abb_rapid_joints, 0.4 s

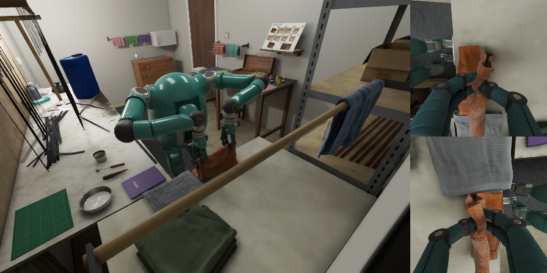R joints 83 48 -69 112 -96 90 78, 406 -96 942, 5 -1 -100, -100 -4 -5, 1, tips 0 -8 142, 12 10 146, -12 11 146. L joints 90 52 -79 115 -91 79 84, 394 91 942, 5 -4 -100, 100 4 4, 0, tips 0 6 142, 12 -9 146, -12 -8 146. Torso joints 486. Base. Camera 1040 -444 1554, -72 43 -54, 54 84 -5
T_ROB_R: MoveAbsJ [83.1,48.4,-69.2,111.8,-95.9,89.9,77.6], vmax, fine, tool0;
T_ROB_R: g_MoveTo 1.2;
T_ROB_R: Set_thumb [0.0,-7.7,142.1];
T_ROB_R: Set_index [11.5,10.3,145.7];
T_ROB_R: Set_middle [-11.5,11.0,146.3];
T_ROB_L: MoveAbsJ [90.4,52.2,-79.1,115.0,-91.5,79.1,84.4], vmax, fine, tool0;
T_ROB_L: g_MoveTo 0.0;
T_ROB_L: Set_thumb [0.0,6.1,142.4];
T_ROB_L: Set_index [11.5,-8.8,146.0];
T_ROB_L: Set_middle [-11.5,-8.4,145.8];
Set_torso [485.9];
Set_base [0.0,0.0,0.0];

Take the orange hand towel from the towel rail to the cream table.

T_ROB_R: MoveAbsJ [81.2,45.8,-71.2,104.6,-99.6,87.1,72.6], vmax, fine, tool0;
T_ROB_R: g_MoveTo 0.0;
T_ROB_R: Set_thumb [0.0,8.9,133.4];
T_ROB_R: Set_index [11.5,-5.8,138.5];
T_ROB_R: Set_middle [-11.5,-6.9,137.6];
T_ROB_L: MoveAbsJ [87.9,49.6,-80.8,108.1,-94.7,77.0,79.8], vmax, fine, tool0;
T_ROB_L: Set_thumb [0.0,-10.7,133.0];
T_ROB_L: Set_index [11.5,7.9,137.8];
T_ROB_L: Set_middle [-11.5,8.6,137.5];
